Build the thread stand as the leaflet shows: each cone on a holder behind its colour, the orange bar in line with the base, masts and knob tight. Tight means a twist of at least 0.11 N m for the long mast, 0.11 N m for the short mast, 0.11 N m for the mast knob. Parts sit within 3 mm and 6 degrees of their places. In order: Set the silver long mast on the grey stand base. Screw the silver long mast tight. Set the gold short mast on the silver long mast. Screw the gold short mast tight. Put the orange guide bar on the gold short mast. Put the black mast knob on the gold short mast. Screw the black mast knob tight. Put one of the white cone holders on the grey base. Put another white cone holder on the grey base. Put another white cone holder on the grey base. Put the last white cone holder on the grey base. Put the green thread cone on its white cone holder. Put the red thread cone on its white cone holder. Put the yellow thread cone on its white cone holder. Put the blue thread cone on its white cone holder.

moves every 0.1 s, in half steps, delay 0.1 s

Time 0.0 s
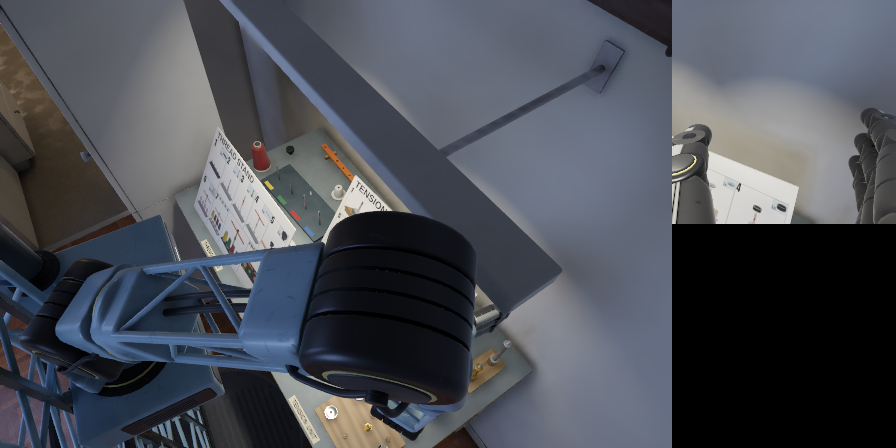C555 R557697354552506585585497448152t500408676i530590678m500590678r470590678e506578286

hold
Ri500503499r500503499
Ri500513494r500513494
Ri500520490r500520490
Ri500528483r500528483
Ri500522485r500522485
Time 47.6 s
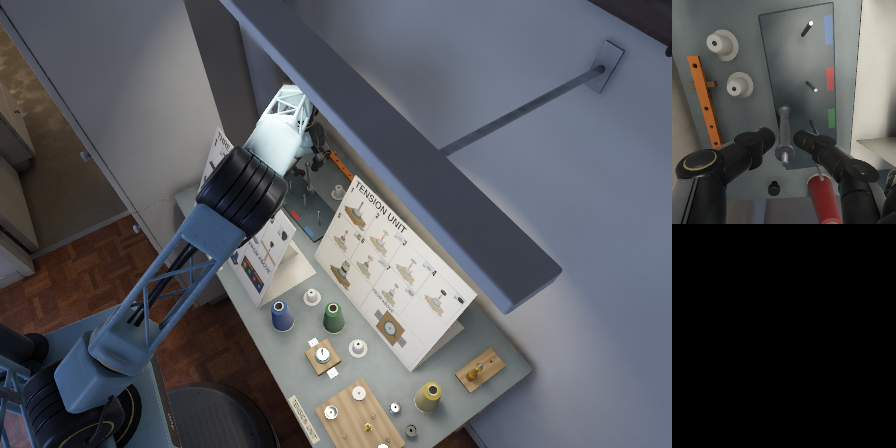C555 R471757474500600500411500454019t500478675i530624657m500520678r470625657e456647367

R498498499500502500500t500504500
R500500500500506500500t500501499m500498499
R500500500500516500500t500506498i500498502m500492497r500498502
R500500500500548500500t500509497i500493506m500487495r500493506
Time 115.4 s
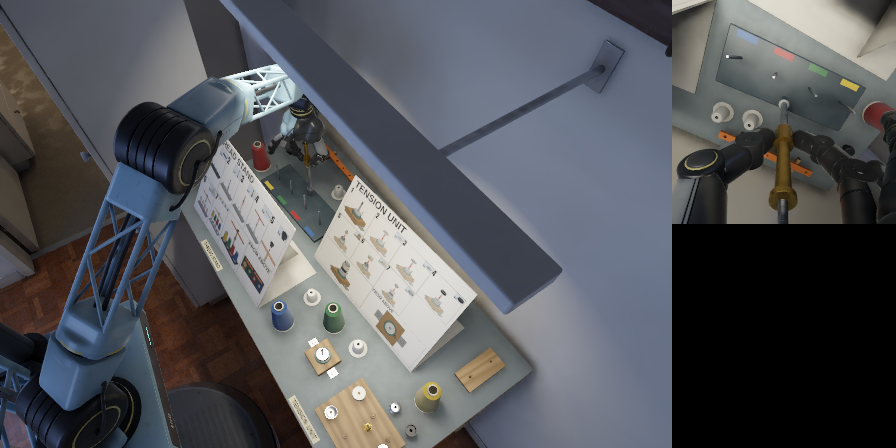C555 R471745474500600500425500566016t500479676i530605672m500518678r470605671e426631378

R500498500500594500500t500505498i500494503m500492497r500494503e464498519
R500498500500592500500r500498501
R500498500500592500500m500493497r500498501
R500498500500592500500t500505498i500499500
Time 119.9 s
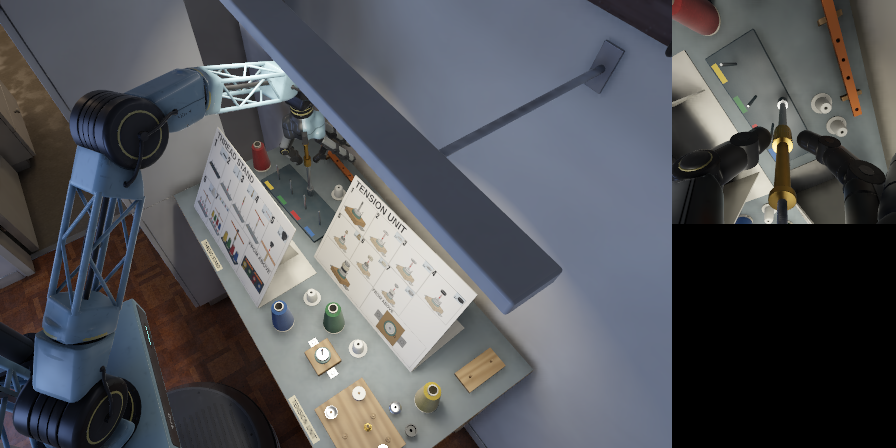C555 R472745474500600500596500528028t500474676i530623659m500525678r470622659e408632388

R498500499500406500500r500504497
R501498498500406500500r500502498
R501498498500408500500
R500500500500408500500
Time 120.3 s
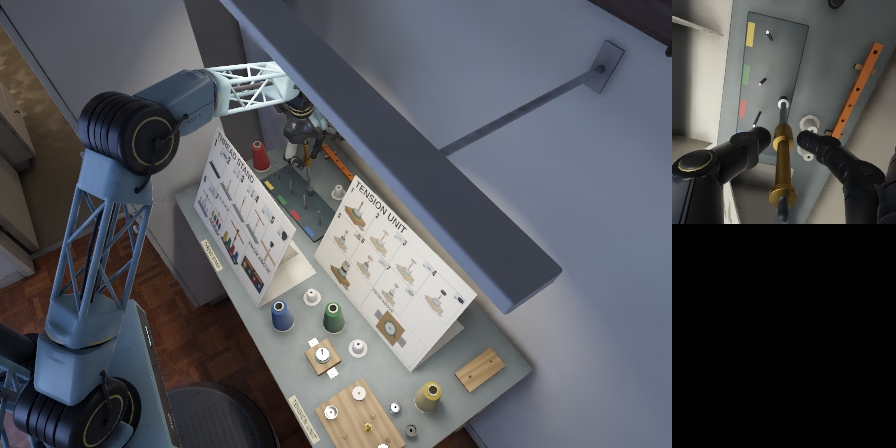C555 R471745474500600500563500578028t500474676i530623659m500525678r470624657e412631385

R500500500500408500500
R500500500500408500500
R500500500500408500500
R500500500499406502500
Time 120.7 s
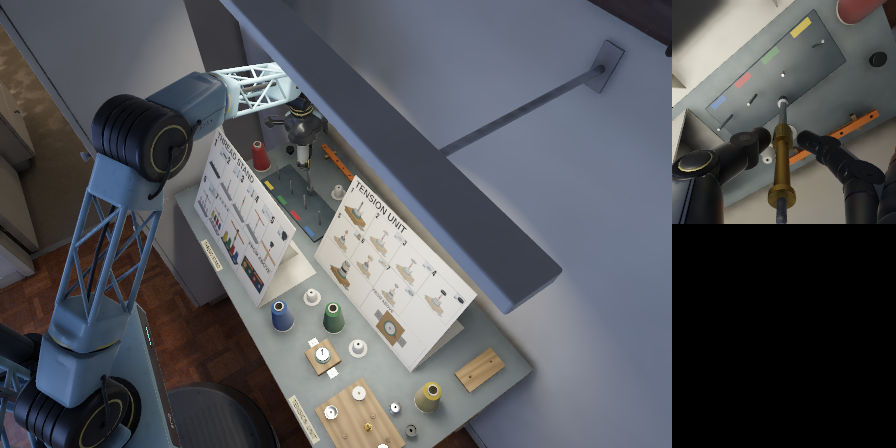C555 R471745474500600500499500600028t500474676i530623659m500525678r470623659e418631381

R501498498499406502500e524502488
R501500498500408500500
R498500499500408500500
R500500500500408500500
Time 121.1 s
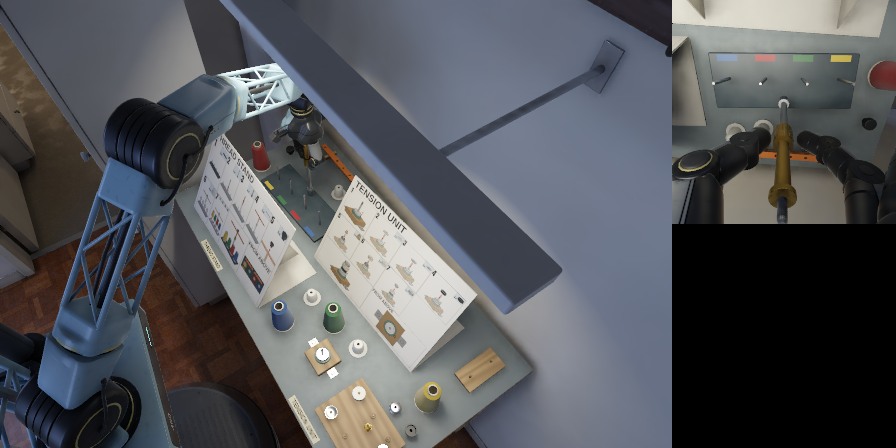C555 R471745474500600500429500571028t500474676i530623659m500525678r470623659e426631378

R500502500500408500500
R498500499500408500500
R498500499500408500500
R501500498500408500500
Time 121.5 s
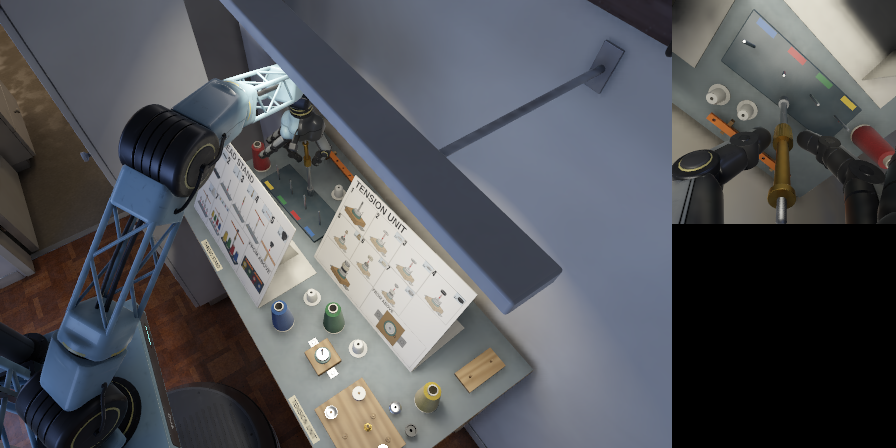C555 R471745474500600500402500519028t500474676i530623659m500525678r470623659e430632375

R500500500500406500500
R500498500500406500500
R501500498500414500500
R501500498500440500500
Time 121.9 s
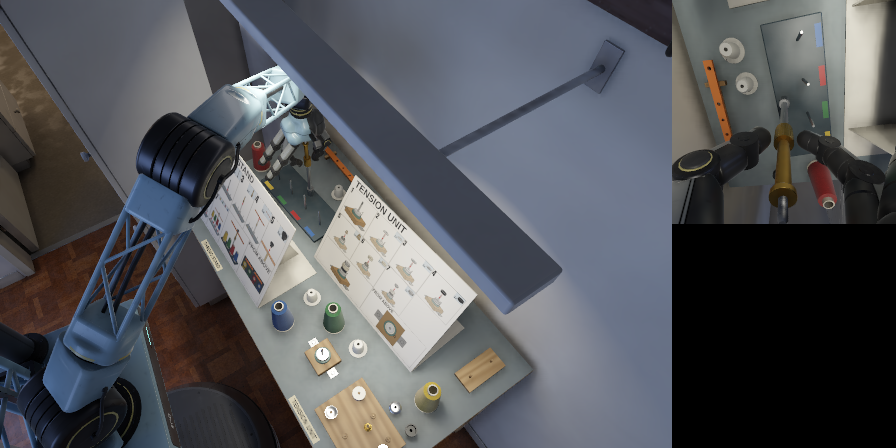C555 R471745474501600500416501446028t500474676i530623659m500525678r470623659e438634371

R500500500499470502500t500502500i500502498m500499500r500502498
Rt500505500m500496500
R500502500500502500500
R498500499500506500500t500505500m500496500
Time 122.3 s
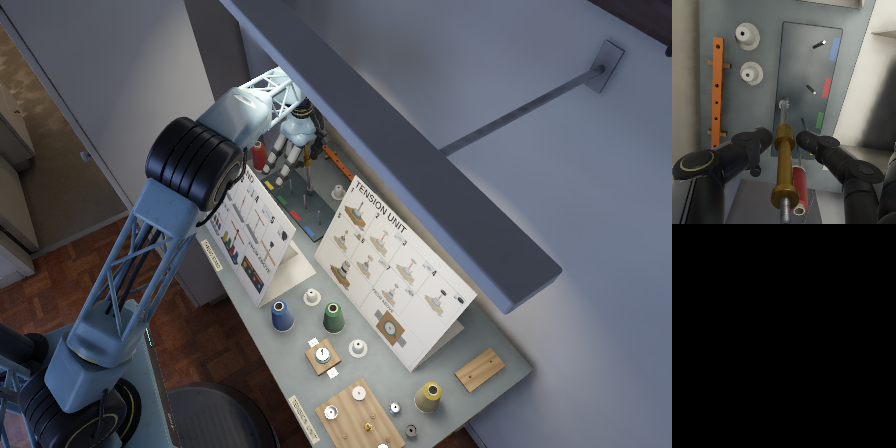C555 R471745474500600500424500435023t500476676i530622659m500523678r470622659e440635371

R498498499500512500500t500501500m500499500
R500498500500542500500t500504498i500501499m500494498r500501499
R500500500500574500500t500509497i500497502m500487496r500498502
R500498500501590498500t500511496i500493505m500484494r500493505e464488516
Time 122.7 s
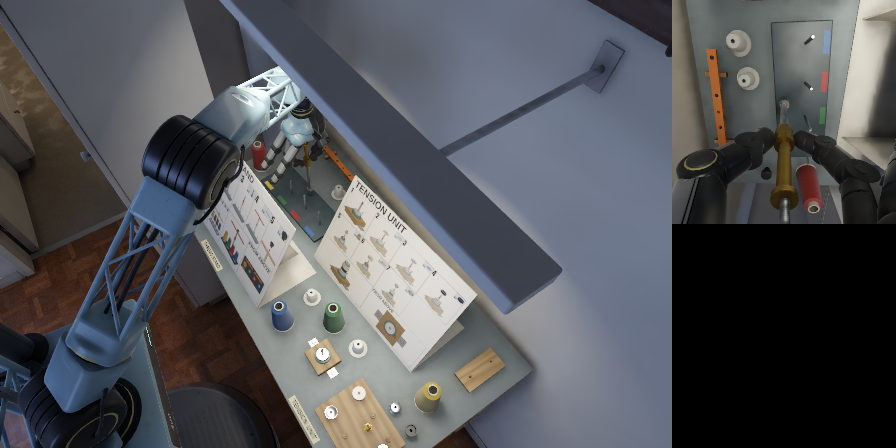C555 R471745474500600500408500460016t500479675i530620661m500518677r470621661e437634372

R500498500501594498500i500492506r500491507
R500498500500594500500i500495504m500487495r500492506
R500498500500592500500t500509497i500498501m500488496r500496503
R500498500500592500500m500489496
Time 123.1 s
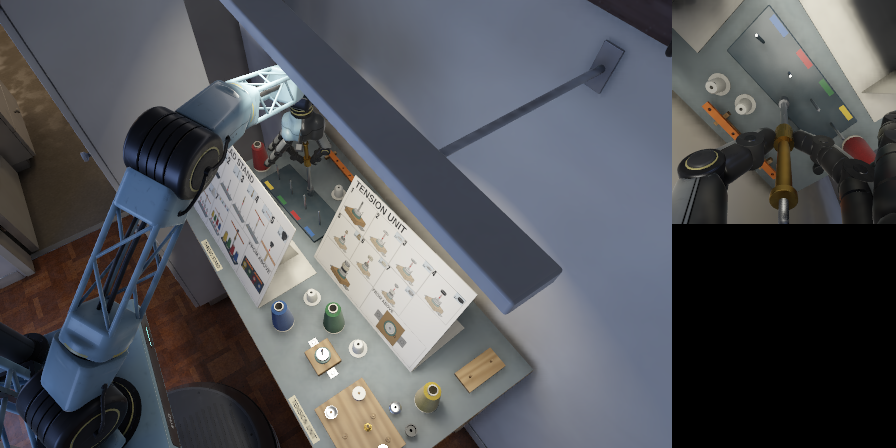C555 R471746474500600500402500519014t500480675i530609670m500518677r470609669e432632375

R500498500500592500500t500508497i500499500
R500498500500592500500i500495503m500490497r500499500
R500498500500592500500t500507498i500493504m500491497
R500498500500594500500i500493504
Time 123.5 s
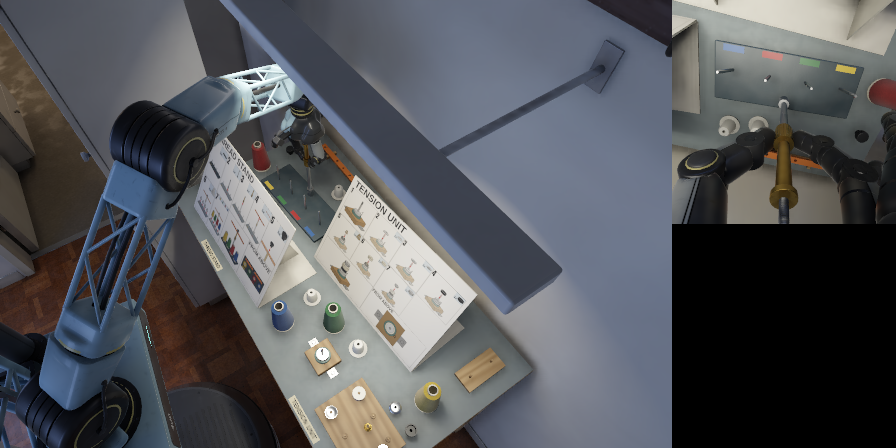C555 R471745474500600500443500582015t500480675i530605672m500518677r470607671e425631378

R500498500500594500500m500492497r500496502
R500498500501592498500t500506498i500496502r500493504e464498519
R500498500501592498500i500496502m500493498
R500498500500592500500m500494498r500495503
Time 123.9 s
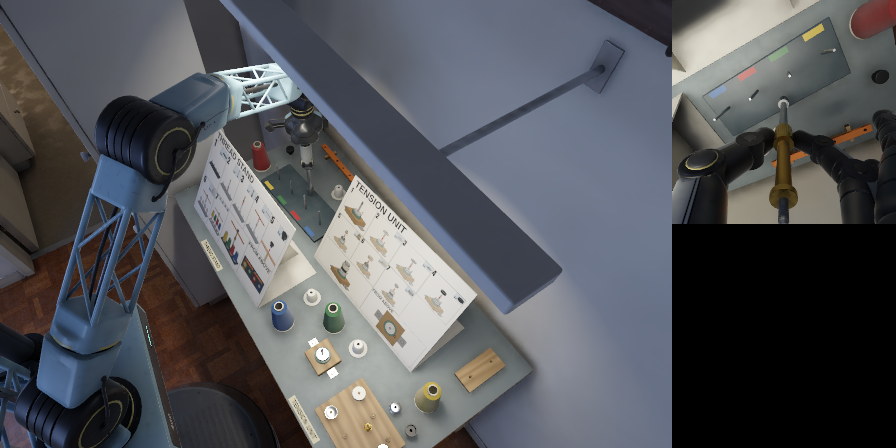C555 R471746474500600500500500600015t500479676i530600674m500518677r470603673e420631381

R500498500500592500500t500505498i500497501m500495498
R500498500500592500500
R500498500500594500500m500495498r500500499
R502500501500594500500i500501499r500501499
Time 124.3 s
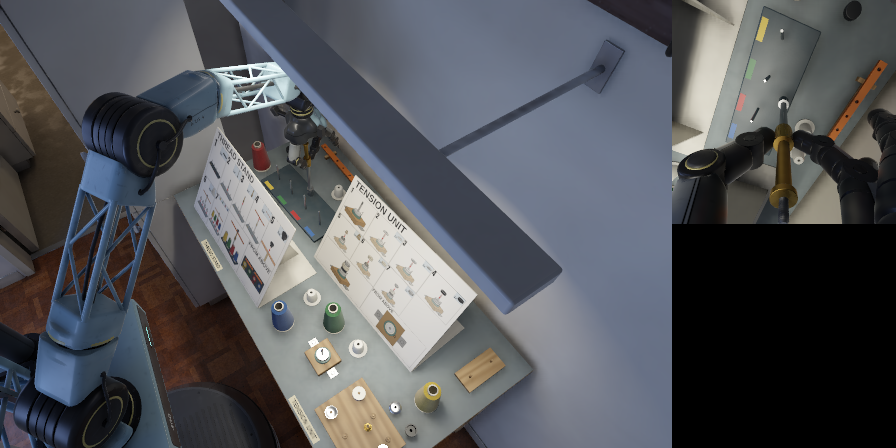C555 R471745474500600500563500578015t500479676i530596676m500518677r470599675e414631384

R500498500500592500500r500501499
R500498500500592500500r500499500e466506520
R500498500500592500500t500506498m500494498r500497501
R500498500500592500500i500499501r500497501
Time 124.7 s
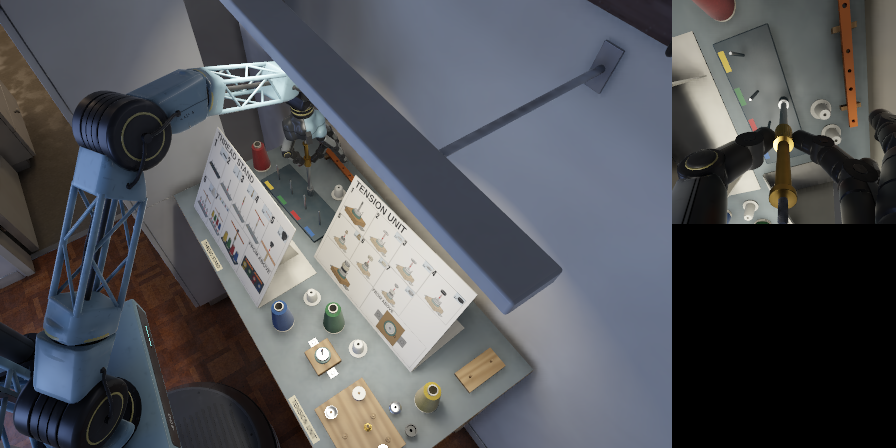C555 R471746474500600500598500520015t500479676i530597675m500518677r470599674e408632388

R500498500500594500500t500507498i500498501m500493498r500497501
R500500500500594500500t500506498r500498501
R500500500501592498500
R501498498501592498500
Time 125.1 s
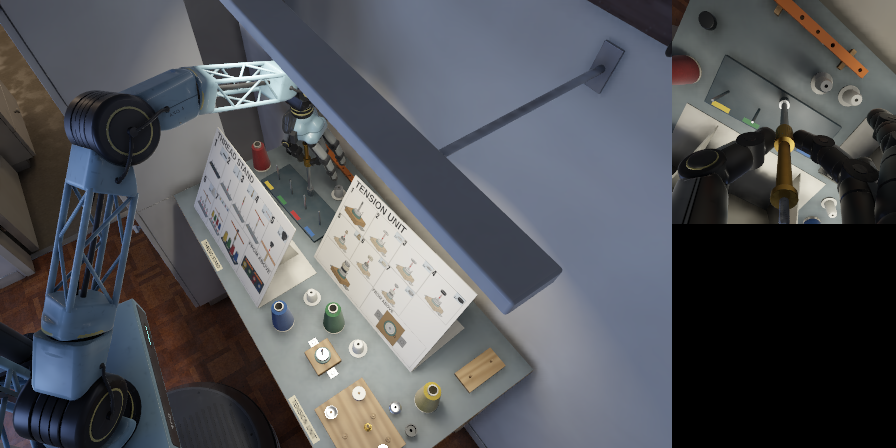C555 R471746474500600500584500446015t500480676i530595676m500518678r470595676e400635392

R500498500500592500500t500504499i500502499m500494498r500502499
R500498500500592500500i500503499r500503499
R501498498500592500500i500505498m500495498r500505498e468520521
R500498500500592500500t500503499i500505497r500505497
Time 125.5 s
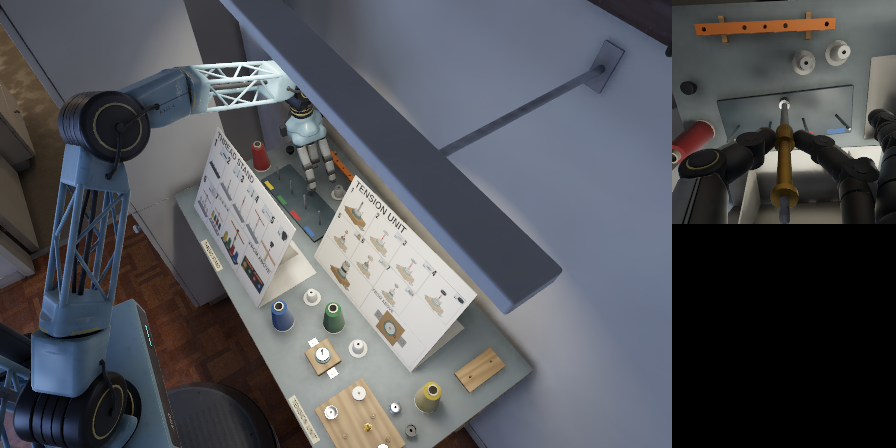C555 R471745474500600500539500408016t500480676i530598675m500519678r470598675e396637395

R500498500500568500500i500505497r500505497
R501498498500536500500i500505497m500495498r500505497
R501500498500512500500i500505498r500505497
R500500500
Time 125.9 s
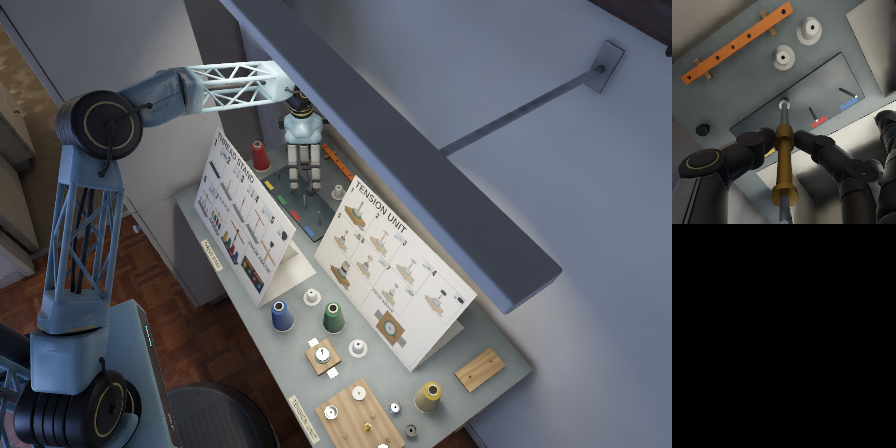C555 R471745474500600500498500400016t500480676i530604672m500519678r470603672e392640398

Rm500494498r500502499
Rt500504499i500499500r500500501
Rt500503499m500495498r500499501
R500498500500502500500t500501499m500498499
R500498500500504500500t500499500i500501500m500501500r500500499
R500498500500500500500r500501499
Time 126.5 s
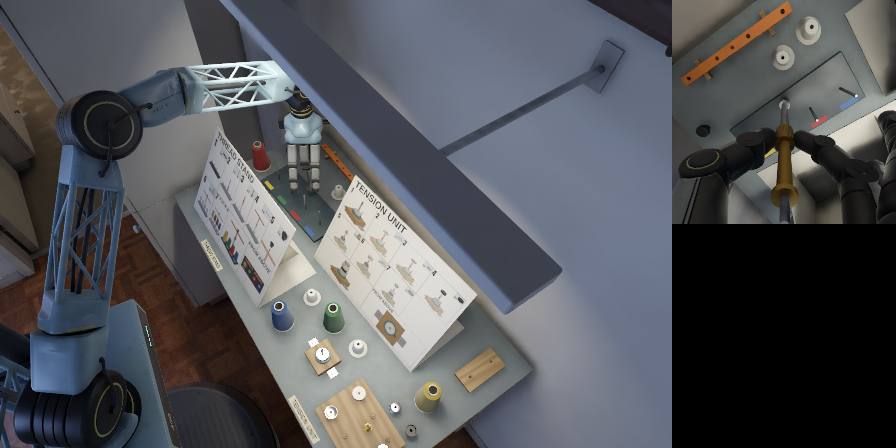C555 R471746474500600500498500400016t500480676i530605671m500519678r470605671e391640398

R500498500500492500500t500499500i500501500m500501500
R500500500500474500500t500499500m500501500
R501500498500452500500t500497500m500502500
R501500498500432500500t500496500m500504500
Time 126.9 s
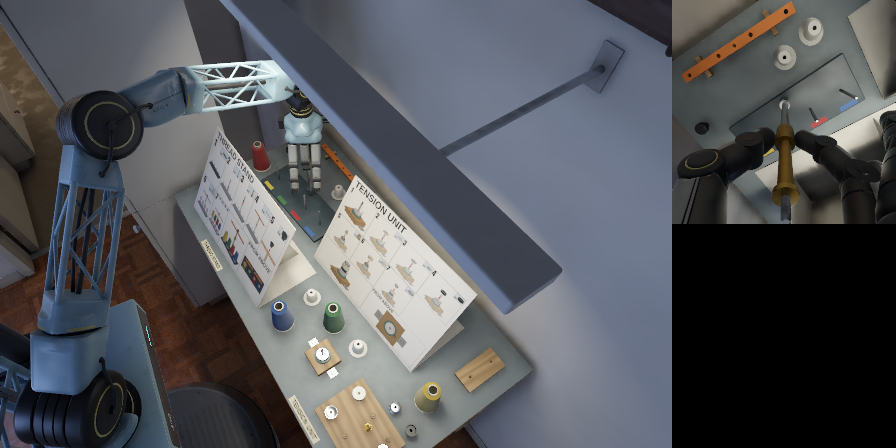C555 R471745474500600500510500401020t500479676i530607671m500522678r470606670e393639397

R501500498500416500500t500496500i500502499r500502499
R498500499500408500500t500496500i500510493m500502500r500510494
R501498498500406500500i500513491r500513492
R501498498500408500500i500512491r500513491
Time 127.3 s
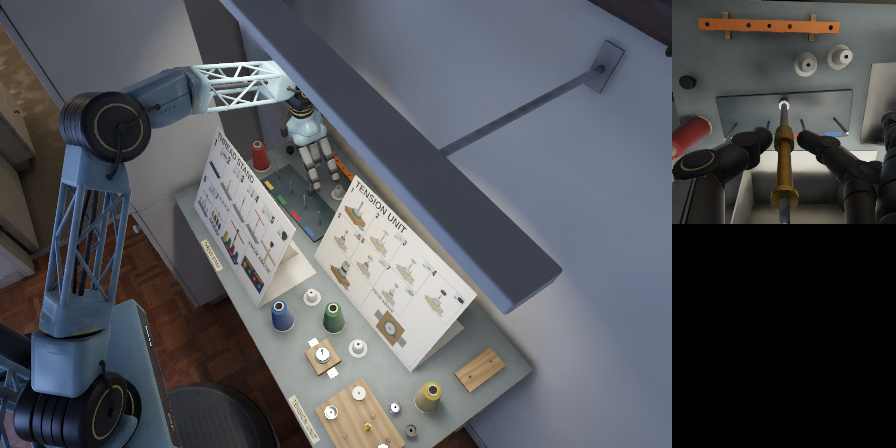C555 R471746474500600500559500420027t500475676i530609669m500525678r470609669e397636394

R500500500500408500500i500509492r500509493e522490486
R500500500500408500500i500506495r500505495
R498500499500406500500
R501500498500406500500r500503497
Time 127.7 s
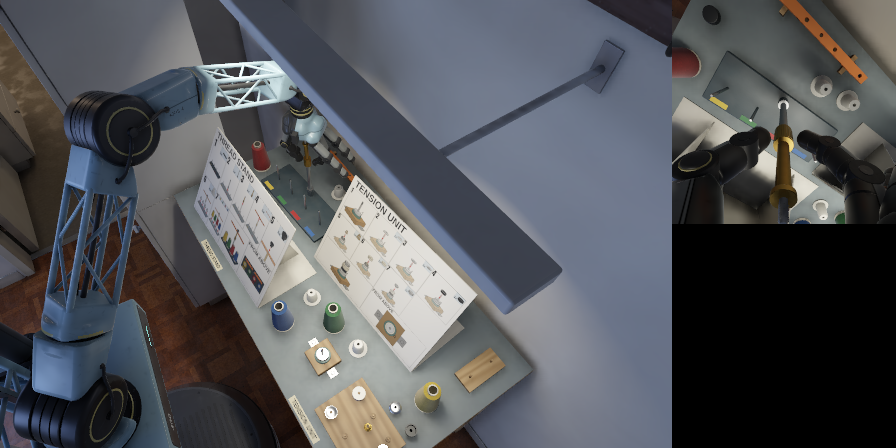C555 R471746474500600500599500484028t500473676i530624658m500525678r470622660e404633390

R500500500499408502500r500503497
R500498500500408500500r500503497
R501498498500408500500r500503497
R500498497500408500500r500503497
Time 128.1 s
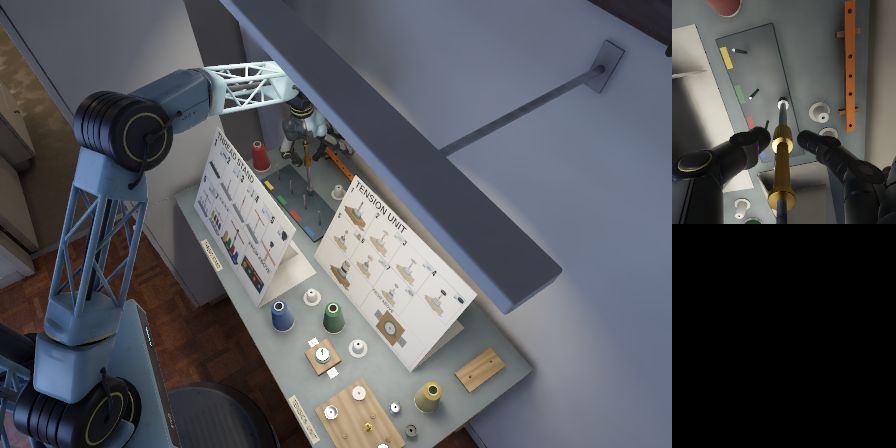C555 R471746474500600500590500543028t500473676i530624657m500525678r470620662e409632387

R500500500500408500500r500506495
R500502500500408500500e524498488
R500500500500406500500r500505496
R500500500500406500500r500503497
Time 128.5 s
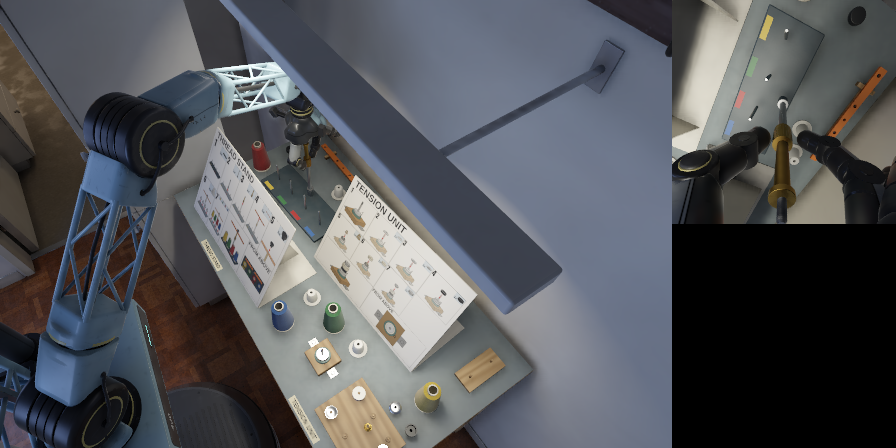C555 R471746474500600500535500594028t500473676i530624657m500525678r470623659e416631383

R500500500499408502500
R501498498499408502500
R500500500500408500500
R500500500500408500500
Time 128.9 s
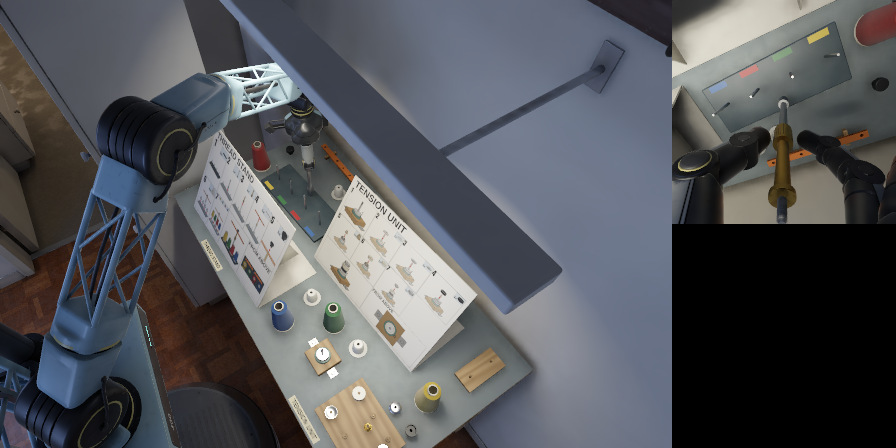C555 R471745474500600500467500594028t500473676i530624657m500525678r470624657e423631379

R498500499500408500500
R500500500500408500500
R501500498500408500500e524502488
R501500498500406500500
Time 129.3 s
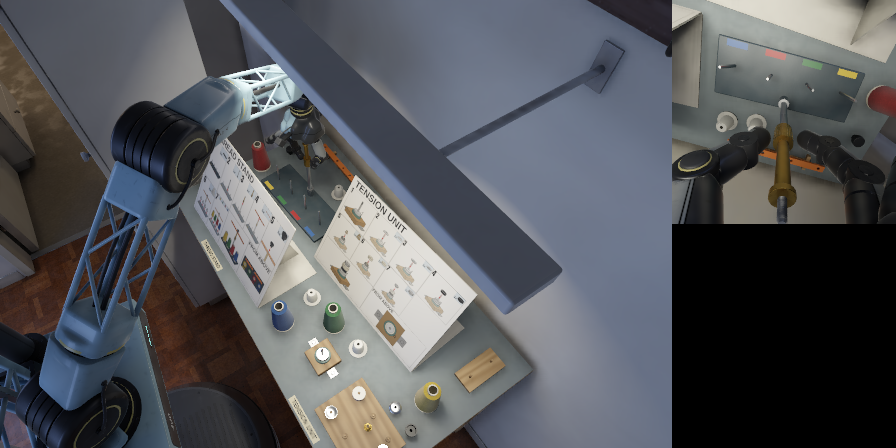C555 R471745474500600500420500559028t500473676i530624657m500525678r470625657e428631377

R498500499500406500500
R501500498500408500500
R500500500500408500500
R498500499500408500500
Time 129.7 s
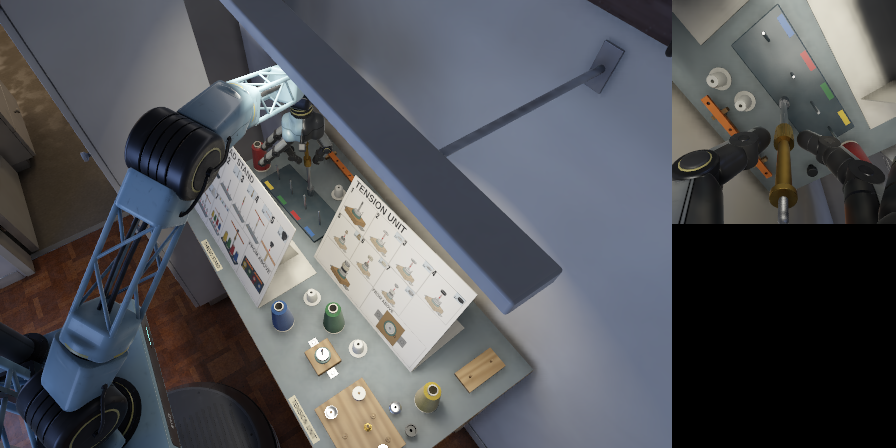C555 R471745474500600500401500486028t500473676i530624657m500525678r470625657e435633373

R498500499500412500500
R500500500500436500500
R500500500499468502500t500502500m500499500
Rt500505500m500495500
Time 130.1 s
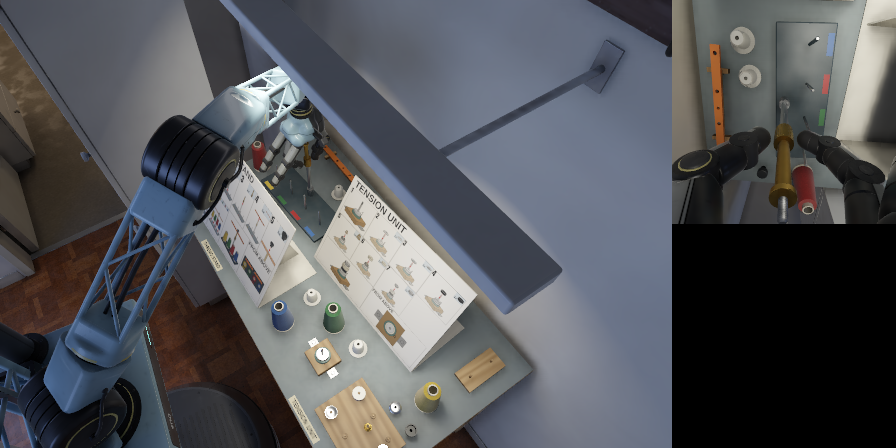C555 R471745474501600500423500436028t500473676i530624657m500525678r470625657e440634371

hold
R500500500500504500500t500505500m500495500
R500500500501510498500t500502499m500497499r500499501
R500500500501540498500t500507498i500498502m500490497r500495504
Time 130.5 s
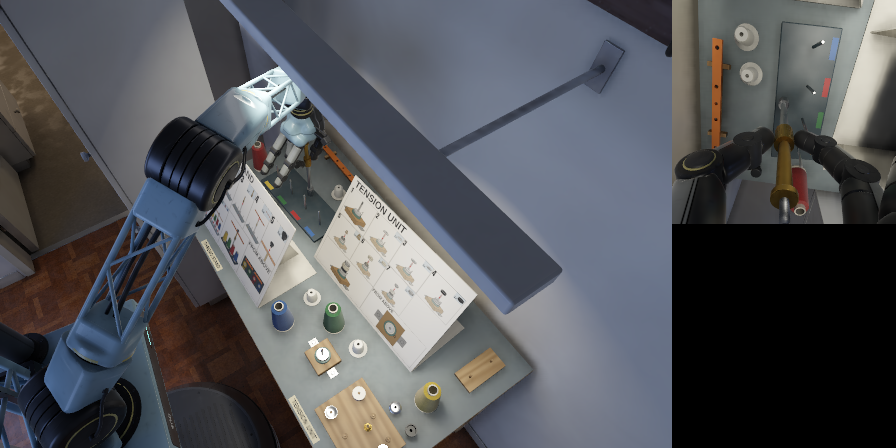C555 R471746474500600499423500436019t500478676i530624657m500520678r470625657e439634371

R500498500500572500500t500509497i500493506m500487495r500493506
R500498500500590500500i500490508m500486495r500492506
R500498500500596500500i500491507m500488495r500492506
R500498500500596500500i500492506m500488496r500492506e464490516
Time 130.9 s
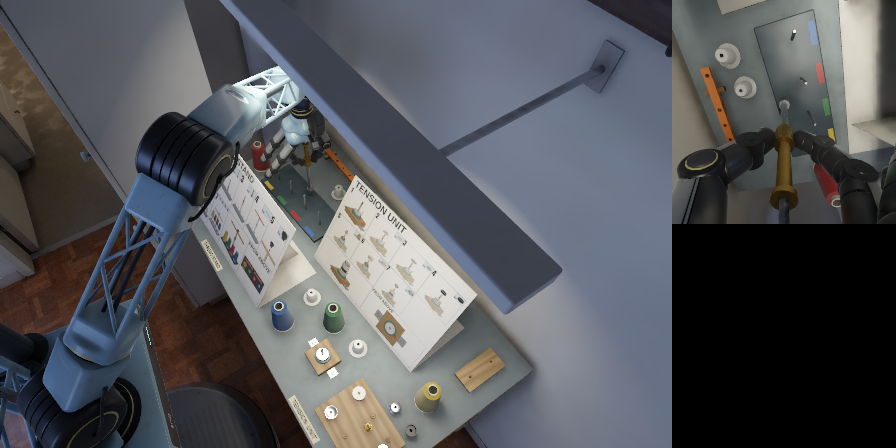C555 R471746474500600500401500484015t500480675i530617664m500518678r470617663e434633374

R499498502500594500500t500507498i500492505m500489496r500492505
R500498500501594498500t500506498i500492505m500490497r500492505
R500498500501594498500i500492505r500492505
R500498500500594500500t500506498i500492505m500491497r500492505
